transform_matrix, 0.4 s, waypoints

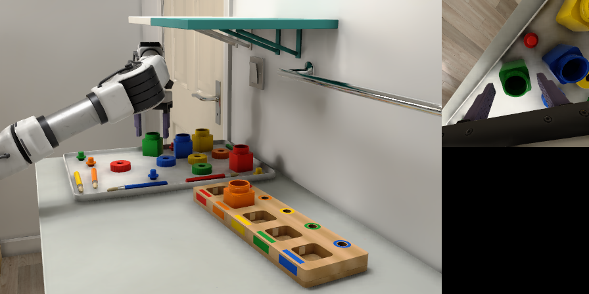R 683 350 67, 0 -1 -100, 80 -59 0, 72. Base. Camera 355 -1025 402, 35 90 -26, 93 -36 1
matrix: 0.594 0.805 -0.004 0.683 0.805 -0.594 -0.006 0.350 -0.007 0.000 -1.000 0.067; gripper: 0.072
base: 0.000 0.000 0.000

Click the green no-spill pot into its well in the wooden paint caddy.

matrix: 0.585 0.811 -0.002 0.683 0.811 -0.585 -0.001 0.349 -0.002 -0.001 -1.000 0.042
